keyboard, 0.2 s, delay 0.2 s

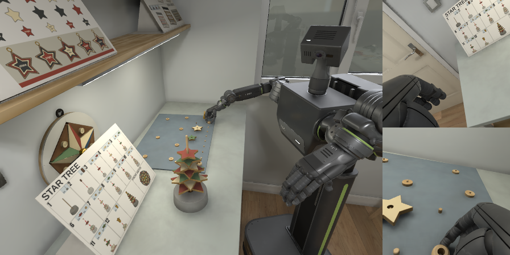R 84 683 1270, -23 87 -45, -89 0 46, 7, tips 13 26 104, 13 54 105, 6 36 61, -8 34 54, -18 33 49. L 224 358 346, 0 100 0, 99 0 15, 81, tips 13 10 103, 18 -89 104, 3 -90 105, -11 -90 102, -24 -88 86. Base. Camera 704, -2 49 87, 100 5 0

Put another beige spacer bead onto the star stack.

R> r13 s1 x7 middle 0 0 -1 ring 0 0 -1 little 0 0 -1
